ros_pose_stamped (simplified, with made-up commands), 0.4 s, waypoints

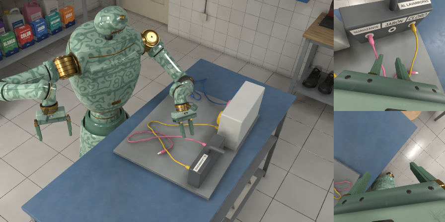R 418 -429 986, 19 -6 -98, -34 -94 -1, 110. L 634 123 868, 54 -10 -84, -15 -99 2, 34. Base. Camera 1523 -708 2057, -59 47 -65, 59 81 4
right_pose: {position: {x: 0.4177, y: -0.4293, z: 0.9861}, orientation: {x: 0.980, y: -0.171, z: 0.100, w: 0.013}}
right_gripper: {position: 0.1100}
left_pose: {position: {x: 0.6345, y: 0.1231, z: 0.8678}, orientation: {x: 0.956, y: -0.068, z: 0.285, w: 0.030}}
left_gripper: {position: 0.0344}
base: {forward: 0.0000, left: 0.0000, turn_left: 0.000}

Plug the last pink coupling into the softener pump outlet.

right_pose: {position: {x: 0.4175, y: -0.4297, z: 0.9860}, orientation: {x: 0.980, y: -0.171, z: 0.100, w: 0.013}}
left_pose: {position: {x: 0.6212, y: 0.0909, z: 0.8662}, orientation: {x: 0.925, y: -0.277, z: 0.248, w: 0.083}}
base: {forward: -0.0001, left: 0.0000, turn_left: 0.000}
